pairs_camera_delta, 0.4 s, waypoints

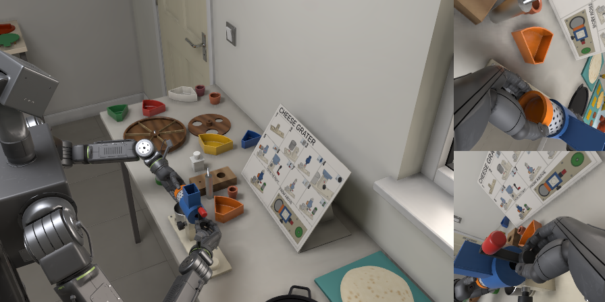R -74 216 1442, -44 -52 73, 85 2 53, 17, tips 13 25 104, 18 54 105, 3 55 105, -10 50 103, -23 51 92. L -140 133 1560, 43 51 -75, -48 -57 -67, 48, tips 13 -8 105, 17 -67 105, 3 -69 105, -11 -62 103, -23 -64 92. Base. Camera 1151, -2 -81 -59

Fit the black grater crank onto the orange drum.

R: position x=+0 y=+0 z=+0 grip=-15 thumb thumb_x=+1 thumb_y=+14 thumb_z=-4 index index_x=-1 index_y=-9 index_z=-3 middle middle_x=+1 middle_y=-5 middle_z=-2 ring ring_x=+0 ring_y=+0 ring_z=+0 little little_x=+0 little_y=+1 little_z=+0 | L: position x=+13 y=+16 z=-24 rotation rx=-0.5 ry=-0.5 rz=-0.3 grip=-15 thumb thumb_x=+1 thumb_y=-31 thumb_z=-6 index index_x=-1 index_y=+17 index_z=-3 middle middle_x=+1 middle_y=+12 middle_z=-3 ring ring_x=+1 ring_y=+2 ring_z=+0 little little_x=+0 little_y=+0 little_z=+0 | base forward=+0 left=+0 turn_left=+0.0
